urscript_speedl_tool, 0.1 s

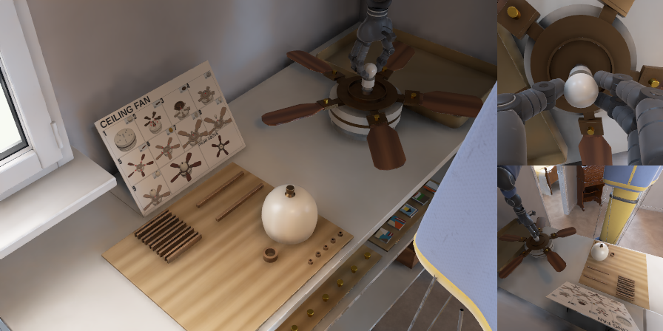R 354 988 1560, 0 100 -2, -90 0 -43, 35, tips 0 -30 177, 15 26 178, -15 28 178. Base. Camera 1996, -2 66 75, 100 3 0

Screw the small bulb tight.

speedl(in_tool([0.000, 0.000, 0.000, -0.03, 0.00, 1.80]), a=5)
rq_move(222)
set_thumb([0.000, 0.000, 0.000])
set_index([0.000, 0.000, 0.000])
set_middle([0.000, -0.011, -0.007])
set_base([0.000, 0.000, 0.00])
